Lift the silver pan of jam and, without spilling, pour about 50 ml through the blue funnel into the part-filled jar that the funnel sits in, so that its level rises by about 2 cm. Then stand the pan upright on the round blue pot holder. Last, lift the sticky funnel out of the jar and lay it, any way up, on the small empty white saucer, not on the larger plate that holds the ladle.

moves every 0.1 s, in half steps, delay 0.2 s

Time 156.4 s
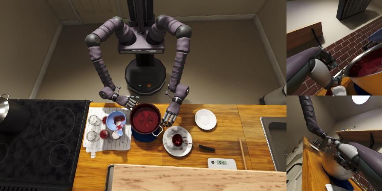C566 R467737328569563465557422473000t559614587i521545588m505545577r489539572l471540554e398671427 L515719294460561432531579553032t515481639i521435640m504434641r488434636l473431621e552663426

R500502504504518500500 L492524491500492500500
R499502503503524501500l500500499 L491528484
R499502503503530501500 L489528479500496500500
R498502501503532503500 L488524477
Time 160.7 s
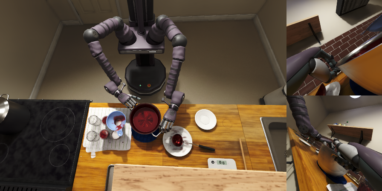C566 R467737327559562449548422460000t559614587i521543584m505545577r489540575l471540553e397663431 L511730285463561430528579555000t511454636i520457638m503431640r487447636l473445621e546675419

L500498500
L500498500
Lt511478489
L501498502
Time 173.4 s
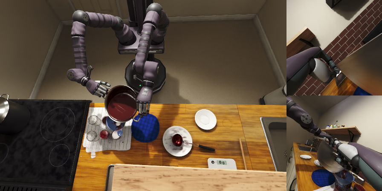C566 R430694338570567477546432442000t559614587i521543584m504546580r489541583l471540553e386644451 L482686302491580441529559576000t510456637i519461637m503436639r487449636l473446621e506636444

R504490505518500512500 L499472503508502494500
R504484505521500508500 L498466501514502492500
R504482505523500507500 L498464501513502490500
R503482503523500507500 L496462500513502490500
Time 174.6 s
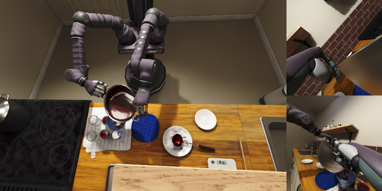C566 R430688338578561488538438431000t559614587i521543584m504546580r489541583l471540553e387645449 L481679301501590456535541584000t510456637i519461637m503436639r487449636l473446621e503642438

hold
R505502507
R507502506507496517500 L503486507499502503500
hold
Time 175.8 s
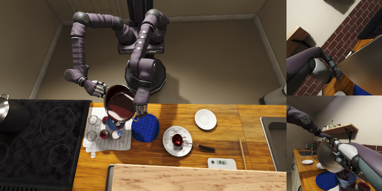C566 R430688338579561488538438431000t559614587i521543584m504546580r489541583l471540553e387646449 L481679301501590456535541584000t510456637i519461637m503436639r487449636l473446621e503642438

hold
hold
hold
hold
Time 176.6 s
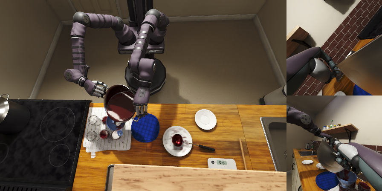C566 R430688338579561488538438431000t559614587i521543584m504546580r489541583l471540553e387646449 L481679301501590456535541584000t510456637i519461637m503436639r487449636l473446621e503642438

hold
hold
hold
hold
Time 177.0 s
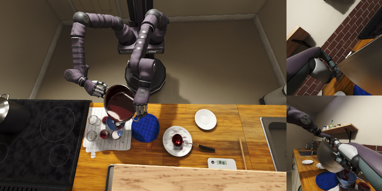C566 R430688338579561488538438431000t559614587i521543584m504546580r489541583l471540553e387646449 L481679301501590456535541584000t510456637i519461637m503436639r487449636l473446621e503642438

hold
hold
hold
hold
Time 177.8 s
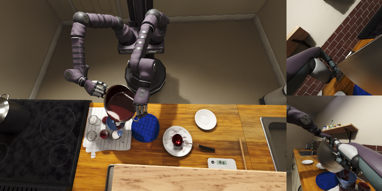C566 R430688338579561488538438431000t559614587i521543584m504546580r489541583l471540553e387646449 L481679301501590456535541584000t510456637i519461637m503436639r487449636l473446621e503642438

hold
hold
hold
hold
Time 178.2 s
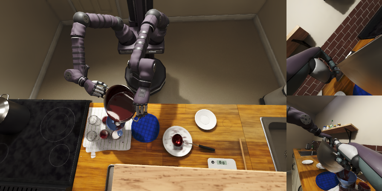C566 R430688338579561488538438431000t559614587i521543584m504546580r489541583l471540553e387646449 L481679301501590456535541584000t510456637i519461637m503436639r487449636l473446621e503642438

hold
hold
hold
hold
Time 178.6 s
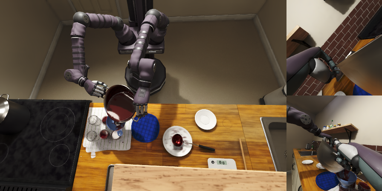C566 R430688338579561488538438431000t559614587i521543584m504546580r489541583l471540553e387646449 L481679301501590456535541584000t510456637i519461637m503436639r487449636l473446621e503642438

hold
hold
hold
hold
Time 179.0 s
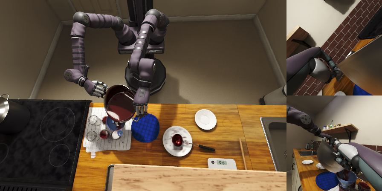C566 R430688338579561488538438431000t559614587i521543584m504546580r489541583l471540553e387646449 L481679301501590456535541584000t510456637i519461637m503436639r487449636l473446621e503642438

hold
hold
hold
hold
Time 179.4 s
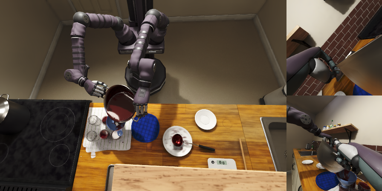C566 R430688338579561488538438431000t559614587i521543584m504546580r489541583l471540553e387646449 L481679301501590456535541584000t510456637i519461637m503436639r487449636l473446621e503642438

hold
hold
hold
hold
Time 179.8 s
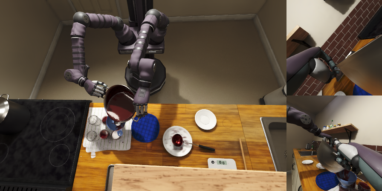C566 R430688338579561488538438431000t559614587i521543584m504546580r489541583l471540553e387646449 L481679301501590456535541584000t510456637i519461637m503436639r487449636l473446621e503642438

hold
hold
hold
hold
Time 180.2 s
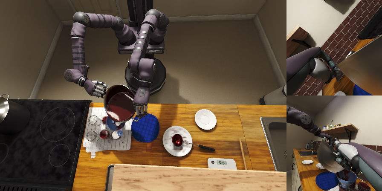C566 R430688338579561488538438431000t559614587i521543584m504546580r489541583l471540553e387646449 L481679301501590456535541584000t510456637i519461637m503436639r487449636l473446621e503642438

hold
hold
hold
hold
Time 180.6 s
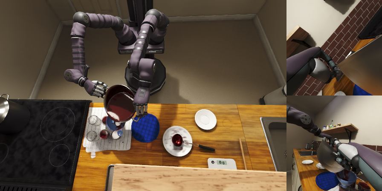C566 R430688338579561488538438431000t559614587i521543584m504546580r489541583l471540553e387646449 L481679301501590456535541584000t510456637i519461637m503436639r487449636l473446621e503642438

hold
hold
hold
hold
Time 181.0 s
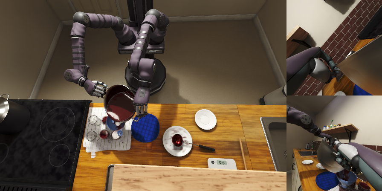C566 R430688338579561488538438431000t559614587i521543584m504546580r489541583l471540553e387646449 L481679301501590456535541584000t510456637i519461637m503436639r487449636l473446621e503642438

hold
hold
hold
hold
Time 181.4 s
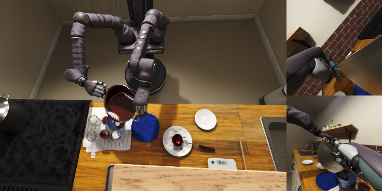C566 R430688338579561488538438431000t559614587i521543584m504546580r489541583l471540553e387646449 L481679301501590456535541584000t510456637i519461637m503436639r487449636l473446621e503642438

hold
hold
hold
hold
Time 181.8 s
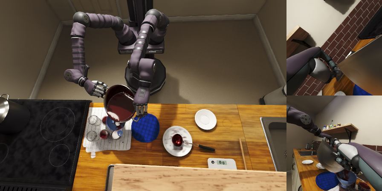C566 R430688338579561488538438431000t559614587i521543584m504546580r489541583l471540553e387646449 L481679301501590456535541584000t510456637i519461637m503436639r487449636l473446621e503642438

hold
hold
hold
hold
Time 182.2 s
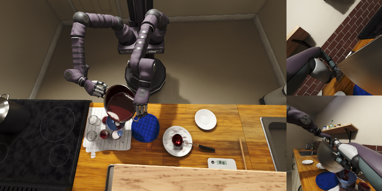C566 R430688338579561488538438431000t559614587i521543584m504546580r489541583l471540553e387646449 L481679301501590456535541584000t510456637i519461637m503436639r487449636l473446621e503642438

hold
hold
hold
hold
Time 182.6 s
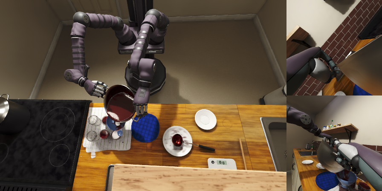C566 R430688338579561488538438431000t559614587i521543584m504546580r489541583l471540553e387646449 L481679301501590456535541584000t510456637i519461637m503436639r487449636l473446621e503642438

hold
hold
hold
hold
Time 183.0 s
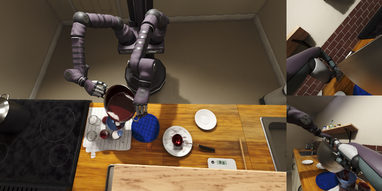C566 R430688338579561488538438431000t559614587i521543584m504546580r489541583l471540553e387646449 L481679301501590456535541584000t510456637i519461637m503436639r487449636l473446621e503642438

R506506508503496523500 L504494509493502505500
R507512510498498525500 L506500513489502509500
R508516509493498529500 L507504517483502512500
R508514509493498529500 L509502516483502512500
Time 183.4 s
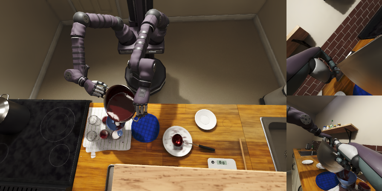C566 R430688338578562487538438432000t559614587i521543584m504546580r489541583l471540553e387645450 L481679301500589454535543583000t510456637i519461637m503436639r487449636l473446621e503640440

R506510508496496526500 L506498513489502509500
L504492509
hold
hold
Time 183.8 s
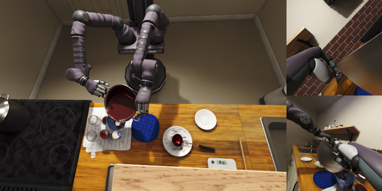C566 R430690338574565482542435437000t559614587i521543584m504546580r489541583l471540553e386644451 L482682302495585447532551579000t510456637i519461637m503436639r487449636l473446621e504637442

hold
hold
hold
hold
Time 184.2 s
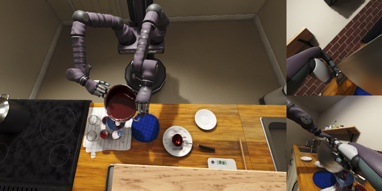C566 R430691338574565482542434438000t559614587i521543584m504546580r489541583l471540553e386644451 L481682302495585447532552579000t510456637i519461637m503436639r487449636l473446621e505637442

hold
hold
hold
hold
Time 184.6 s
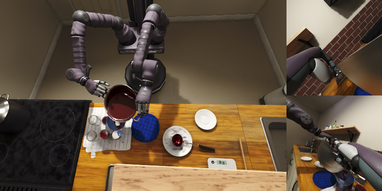C566 R430691338574565482542434438000t559614587i521543584m504546580r489541583l471540553e386644451 L481682302495585447532552579000t510456637i519461637m503436639r487449636l473446621e505637442

hold
hold
hold
hold
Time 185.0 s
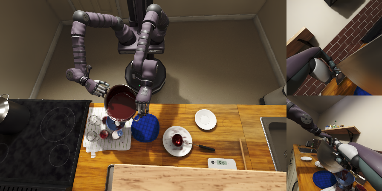C566 R430691338574565482542434438000t559614587i521543584m504546580r489541583l471540553e386644451 L481682302495585447532552579000t510456637i519461637m503436639r487449636l473446621e505637442

hold
hold
hold
hold
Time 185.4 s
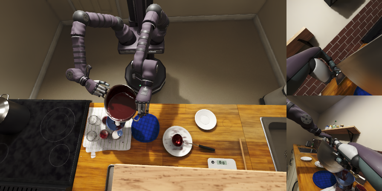C566 R430691338574565482542434438000t559614587i521543584m504546580r489541583l471540553e386644451 L481682302495585447532552579000t510456637i519461637m503436639r487449636l473446621e505637442

hold
hold
hold
hold
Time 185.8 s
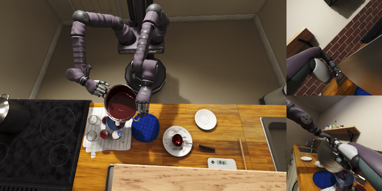C566 R430691338574565482542434438000t559614587i521543584m504546580r489541583l471540553e386644451 L481682302495585447532552579000t510456637i519461637m503436639r487449636l473446621e505637442

hold
hold
hold
hold
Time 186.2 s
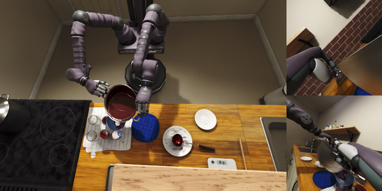C566 R430691338574565482542434438000t559614587i521543584m504546580r489541583l471540553e386644451 L481682302495585447532552579000t510456637i519461637m503436639r487449636l473446621e505637442

hold
hold
hold
hold
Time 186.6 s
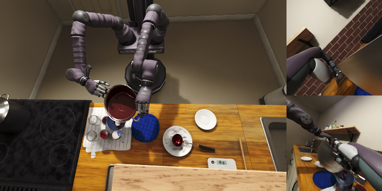C566 R430691338574565482542434438000t559614587i521543584m504546580r489541583l471540553e386644451 L481682302495585447532552579000t510456637i519461637m503436639r487449636l473446621e505637442

hold
hold
hold
hold
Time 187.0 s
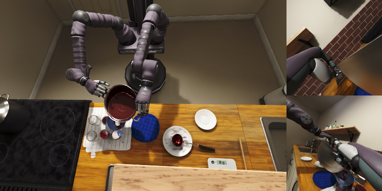C566 R430691338574565482542434438000t559614587i521543584m504546580r489541583l471540553e386644451 L481682302495585447532552579000t510456637i519461637m503436639r487449636l473446621e505637442

hold
hold
R504502505506500519500 L503488507497502503500
R504504505503500523500 L504490509493500505500
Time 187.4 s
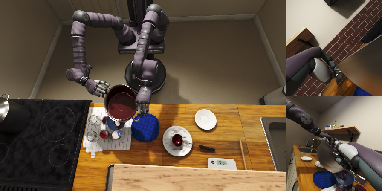C566 R430691338574565482542434438000t559614587i521543584m504546580r489541583l471540553e386644451 L481682302495585447532552579000t510456637i519461637m503436639r487449636l473446621e505637442

R504508505498500525500 L505496511489500509500
R504512505493498529500 L506500513483502512500
R504514505487500534500 L507506512479502516500
R505516502483500536500 L509508511476502519500
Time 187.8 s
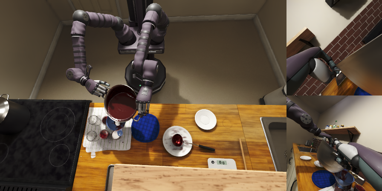C566 R430691338572566479544433440000t559614587i521543584m504546580r489541583l471540553e386644451 L482682302493582443530556577000t510456637i519461637m503436639r487449636l473446621e505636444

R511516500483502536500 L514508507474502520500
R519516494487502534500 L523508503476504519500
R537514486490504533500 L540506491480504515500
R556512478495506528500 L555504481485506511500
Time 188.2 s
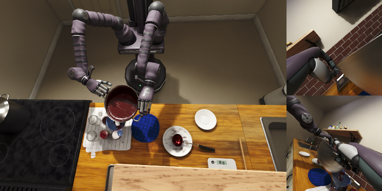C566 R430694337565570469551430450000t559614587i521543584m504546580r489541583l471540553e386642452 L482685302485572433524569569000t509456637i519461637m503436639r487449636l473446621e512635443

R572510471497508523500 L570500470489506509500
R581510467500510520500 L577500462492508508500
R589510464499510518500 L583498460492508506500
R589510464498510516500 L583500460493508505500
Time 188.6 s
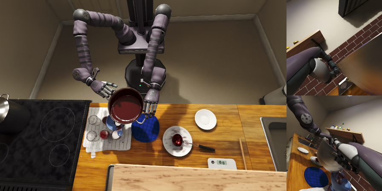C566 R439696332560570462554429455000t559614587i521543584m504546580r489541583l471540553e389643450 L491688297479565427520576562000t509456637i518461637m503437639r487449636l473446621e522639437

R585514465497510514500 L579504461493508505500
R578520468497512512500 L572512464493508505500
R567530473497512512500 L558526468493508505500
R556540478498512512500 L549536472493508505500t509475488i500511494m501506498r500501500l500501500
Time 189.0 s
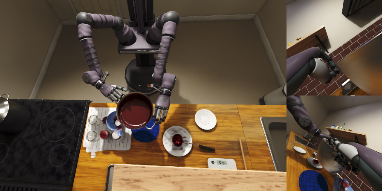C566 R453698326558569456553427457000t559614587i521543583m504545579r489540582l471540553e394646444 L504690289475562426521578559000t509456637i518461637m503437639r487449636l473446621e533647431

R543550483498512512500e517520475 L538546477495508504500
R535558485498512510500 L531554480495508504500
R529562487497512508500 L523558483495508504500
R522562486497512508500 L519560483495508504500
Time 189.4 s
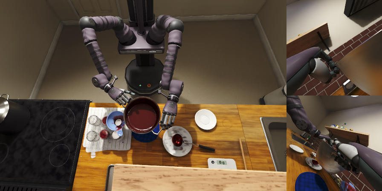C566 R462705321556566451552425458000t559614587i521543582m504545578r489540581l471540553e396651439 L511697283471559425521580556000t509456637i519461637m503437639r487449636l473447621e539657425

R516562487496510506500 L512562482497508503500
R509562485498510505500 L505564482
R502564484500510504500i500499497 L499566483498506501500
R495564485501510506500 L495568485498506501500
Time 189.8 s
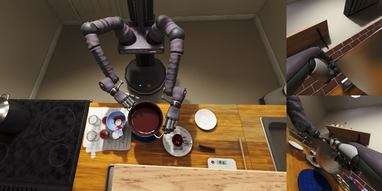C566 R467716318556563446549423460000t559614587i521542581m504545577r489539580l471540553e398657434 L514708279466557425521582553000t509456637i519462637m503437639r487450636l473447621e541668420

R492562486501510506500 L494566485
R490558487501510508500 L493560490
R492550491i500499498 L495550493499504503500
R491538493502508510500 L497542497
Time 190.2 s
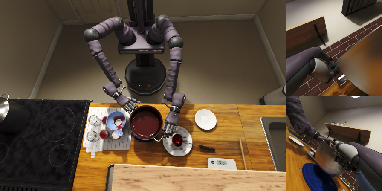C566 R467728316555561443547421461000t559614587i521542580m504545577r489539579l471540553e399665429 L513721275464557426522582552000t509456637i519462637m503437639r487450636l473447621e539681416

R491528495 L498532501
R491520495502506510500i500499497 L500524504499502503500
R492512497 L502514506
R492508497 L501512506498500501500
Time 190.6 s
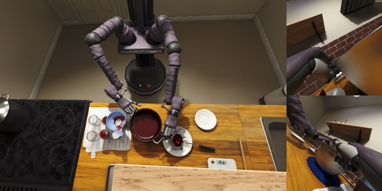C566 R467736314553561442548421461000t559614587i521542580m504545577r489539579l471540553e399669427 L512728273463556426522583551000t509456637i519462637m503437639r487450636l473447621e538688414

R492506497
R492504497505506507500
hold
L500502504
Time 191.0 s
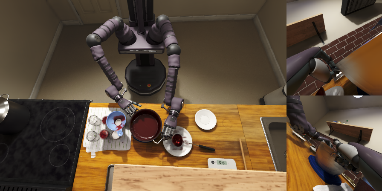C566 R467737314553561441549421462000t559614587i521542580m504545576r489539578l471540553e400670427 L512730274463554424521584550000t509455637i519461637m502436639r487450636l473447621e538690414

Lt509477489i500512494m502508498
hold
hold
hold
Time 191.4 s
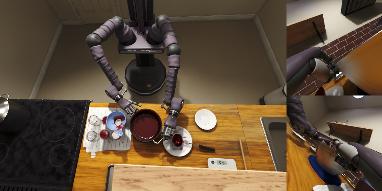C566 R467737314553561441549421463000t559614587i521542580m504545576r489539578l471540553e400670427 L512730274463554425521584550000t509454636i518461638m503435639r487450636l473447621e538691414

hold
hold
R490504498 Lt509478489i500513492
hold
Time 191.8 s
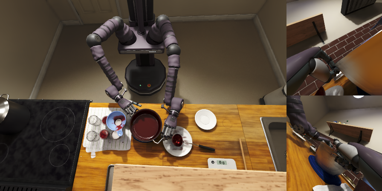C566 R467737314553561441549421463000t559614587i521542579m504545576r489539578l471540553e400670427 L512730274463554425521584550000t509454636i518461638m503435639r487450636l473447621e538691414

hold
hold
hold
hold
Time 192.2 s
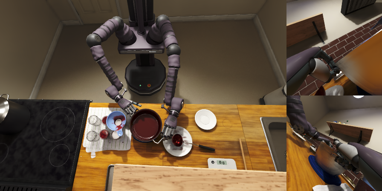C566 R467737314553561441549421463000t559614587i521542579m504546576r489540578l471540553e400670427 L512730273463554425521584550000t511453636i519462637m503435639r487450636l473447621e538691414

Lt507480490m501509497
hold
L495502504t506484493i499510495m501508498
R493504499508508503500t503499500i500501507m501499508r500500503l501498508 Lt502494498i500504499m501503500
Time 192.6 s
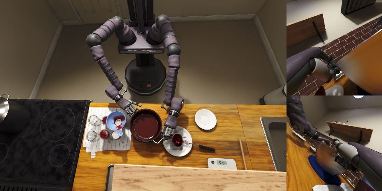C566 R467737314553561441549421463000t559614587i521542579m504546576r489540578l471540553e400670427 L512730273463554425521584550000t510453636i519462637m503435639r487450636l473447621e538691414

Rt508497501i500516527m501512533r500513527l501505532 Lt500501500i500499500m500499500r500499500l500499500
R494504502508508499500t510496502i501530535m502533547r499527537l499519545 Lt501503500i500497500m500497500r500497500l500497500
R503498503507506495500t509496502i501534529m500534538r498538534l497530538 Lt501505500i500495500m500495500r500494500l500494500
R511494504506504493500t506497501m499533521r498529517 Lt504522502i501482502m501488500r500484500l500483500
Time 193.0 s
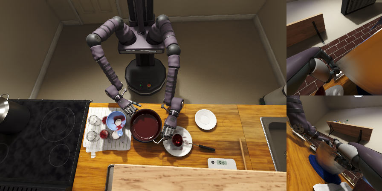C566 R465738314551562441549422460000t564612587i521549598m505547597r489544595l472538574e399670427 L512730273463554425521584550000t509455636i520461638m502433639r487449636l473447621e538691414

R513490505504502494500i500512504m499523508 L496492506500502500500t502536503i501467504m501477500r500479500l500477500
R511488506503502492500i500504501m499523506r500503501 L496490506t505547504i502447503m502468501r500464499l500468500
R509490507502502490500m499522503l500501501 Lt504532501i500454499r501473500l500475500
R509492505 Lt504518500i501465496m501489500r500484500l500484499
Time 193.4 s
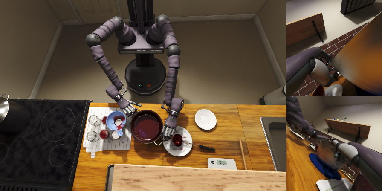C566 R465739315552562441545422457000t571609589i522579619m504580627r487578621l469567602e399670427 L512731273463555425521584551041t511482639i520437640m503414640r487430636l473426621e538691414

R507494506499502494500m500510499 Li500493499m500502499r500495500l500494499
R505490507m500507499 L502496504t501503500i500506502m500507500
R503492507498500496500m501505499r500498500 Lm500509500l500499500
R501490506m501504499 Li500506501m500507500
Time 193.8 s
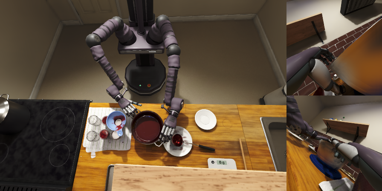C566 R466740316553561441541421456000t571608589i522580619m504591629r487579621l469568603e399670427 L512731274462555425522584551094t515508640i521399639m504399640r488407636l473405621e538691414

R501492506m501503499r500498499
R499494507m501502500
R497496508497500499500m501501500
R497498508m500501500
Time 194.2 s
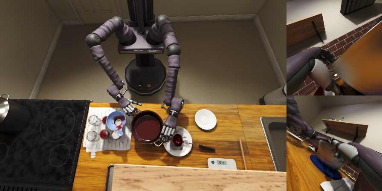C566 R466740317554560441541420456000t571608589i522580619m505589627r487577620l469568603e399670427 L512731274462555425522584551086t515508640i521408640m504407640r488406636l473404621e538691414

R496498506m500501500
R498500505499500498500m500501500r500501500
R498500505m500501500r500501501
R499502507m500500501 L501496502
